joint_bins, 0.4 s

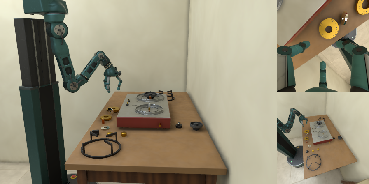R joints -61 4 133 -11 -99 -169, 260 279 146, 0 0 -100, -72 -69 0, 79, tips 0 -48 152, 42 24 152, -41 24 153. Torso joints 760. Base. Camera 1165 -1065 527, -45 86 -24, 89 46 -1

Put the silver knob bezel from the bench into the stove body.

131 124 130 110 126 148 110 128 133 128 122 125 128 133 125 128 128 128 128 128
